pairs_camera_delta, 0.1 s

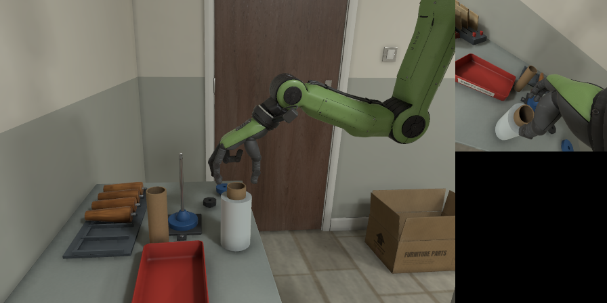R 20 59 715, -1 95 30, -100 -2 4, 64, tips 15 7 125, 24 86 126, 6 86 126, -10 40 66. Camera 1251, 1 -95 -30

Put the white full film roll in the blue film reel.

position x=+0 y=+3 z=+1 rotation rx=+0.0 ry=+0.0 rz=+0.1 grip=-7 thumb thumb_x=+0 thumb_y=+4 thumb_z=+0 index index_x=+0 index_y=-3 index_z=+0 middle middle_x=+0 middle_y=-4 middle_z=+0 ring ring_x=+0 ring_y=+0 ring_z=+0
